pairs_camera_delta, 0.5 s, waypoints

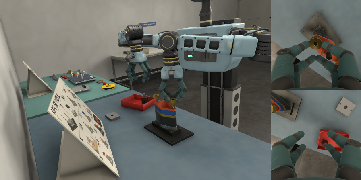R 20 -56 952, 11 95 30, -85 -7 53, 50, tips 18 -33 131, 19 33 131, -19 33 131, -19 -33 131. L 151 30 772, 11 95 30, -97 4 22, 22, tips 19 19 130, 19 -19 130, -19 -6 127, -19 7 127. Base. Camera 1297, -11 -95 -30

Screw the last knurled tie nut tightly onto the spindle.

R: position x=+0 y=+0 z=+0 rotation rx=+0.0 ry=+0.0 rz=+0.0 grip=+1 thumb thumb_x=+0 thumb_y=-1 thumb_z=+0 index index_x=+0 index_y=+1 index_z=+0 middle middle_x=+0 middle_y=+0 middle_z=+0 ring ring_x=+0 ring_y=+0 ring_z=+0 | L: position x=+6 y=+3 z=-1 rotation rx=+1.9 ry=+16.6 rz=+5.2 grip=-15 thumb thumb_x=+0 thumb_y=-9 thumb_z=-3 index index_x=+0 index_y=+15 index_z=-5 middle middle_x=+0 middle_y=+2 middle_z=-1 ring ring_x=+0 ring_y=-3 ring_z=-1 | base forward=+0 left=+0 turn_left=+0.0
